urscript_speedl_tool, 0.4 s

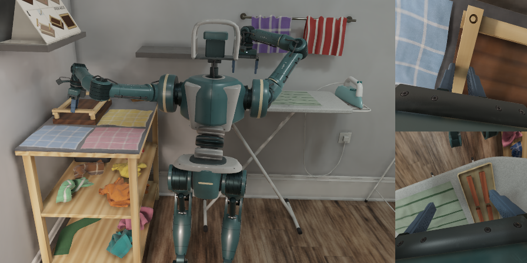R 269 410 1858, 0 100 0, -99 0 10, 110. L -612 583 1644, -22 98 0, 0 0 100, 25. Base. Camera 660, 1 39 92, 100 -3 0

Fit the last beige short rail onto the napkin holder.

speedl(in_tool([0.000, 0.000, 0.000, 0.00, 0.00, 0.00]), a=5) # right
rq_move(0) # right
speedl(in_tool([-0.003, 0.000, 0.014, 0.00, 0.00, 0.00]), a=5) # left
rq_move(230) # left
set_base([0.000, 0.000, 0.000])
